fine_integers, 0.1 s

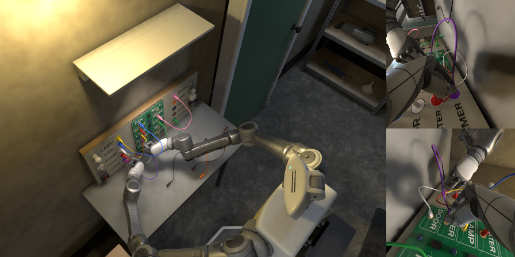R 785 75 125, 88 1 -47, -1 100 0, 0, tips 17 41 135, 17 61 135, 7 47 73, -11 44 64. L 789 198 70, 88 0 -48, 0 100 0, 0, tips 17 -42 135, 19 -59 136, 7 -47 72, -11 -44 64. Base. Camera 114 529 1492, 35 -43 -83, -72 -69 6
78451,7471,12529,-120,20575,91,0,1701,4147,13453,1735,6064,13546,719,4700,7253,-1074,4440,6426,78889,19797,7000,8,20659,45,0,1711,-4225,13486,1867,-5912,13620,715,-4741,7167,-1080,-4413,6356,0,0,0

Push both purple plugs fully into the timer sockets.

80008,7142,12276,-109,20559,43,0,1801,4944,13245,1827,5392,13310,716,4789,7191,-1072,4430,6414,80381,19838,6895,-24,20633,66,0,1898,-5753,12991,2016,-4393,13019,715,-4740,6869,-1077,-4467,6158,-10,2,2
